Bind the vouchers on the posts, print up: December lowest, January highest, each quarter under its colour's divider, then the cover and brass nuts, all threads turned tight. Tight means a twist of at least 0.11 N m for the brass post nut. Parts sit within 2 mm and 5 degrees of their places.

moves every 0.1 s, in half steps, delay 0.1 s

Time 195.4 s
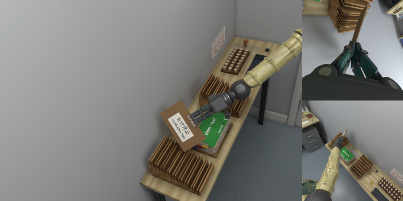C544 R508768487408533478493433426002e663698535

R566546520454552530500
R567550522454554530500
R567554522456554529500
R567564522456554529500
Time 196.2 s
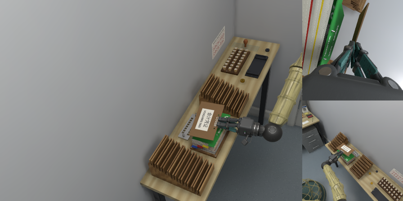C544 R537795497410501543495400493002e662745556

R511558503490514507500
R502532499
hold
R498502499500500500500
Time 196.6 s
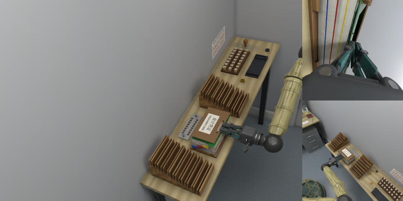C544 R540806498414500552499400500002e654755556

R498500499
hold
R499500498
R499502498499500496500
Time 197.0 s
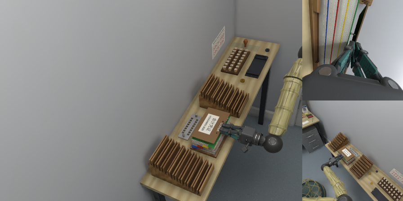C544 R540806497414500552500400500002e654755556

R500504500496500495500
R501506498494498493500
R501506498496498493500
R500502500499500496500
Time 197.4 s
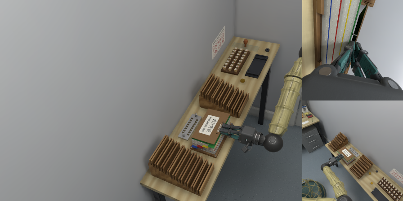C544 R540807497414505551495400503002e655755556

hold
hold
R500498500500500500510
R503494497500500500506
